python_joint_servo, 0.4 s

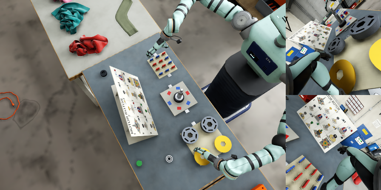R joints 63 90 -50 105 94 -70 57, 541 -379 173, 0 0 -100, 100 0 0, 81, tips 13 -31 89, 18 110 90, 3 110 91. L joints 65 52 -45 53 131 -79 -42, 629 283 46, 3 -7 -100, -40 91 -8, 81, tips 13 23 96, 18 -101 97, 3 -102 98. Torso joints 229. Base. Camera 930 186 1279, -14 -31 -94, -86 50 -4
right.servo_j([1.098, 1.578, -0.865, 1.839, 1.649, -1.217, 0.992])
right.gripper.move(0.081)
right.move_thumb(0.013, -0.031, 0.089)
right.move_index(0.018, 0.110, 0.090)
right.move_middle(0.003, 0.110, 0.091)
left.servo_j([1.126, 0.904, -0.793, 0.930, 2.281, -1.380, -0.740])
left.gripper.move(0.081)
left.move_thumb(0.013, 0.023, 0.096)
left.move_index(0.018, -0.101, 0.097)
left.move_middle(0.003, -0.102, 0.098)
torso.move(0.229)
base.move(0.000, 0.000, 0.000)

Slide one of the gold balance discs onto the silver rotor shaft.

right.move_middle(0.003, 0.111, 0.091)
left.servo_j([1.106, 0.871, -0.786, 0.888, 2.265, -1.362, -0.785])
left.move_thumb(0.013, 0.022, 0.097)
left.move_index(0.018, -0.100, 0.098)
left.move_middle(0.003, -0.101, 0.099)
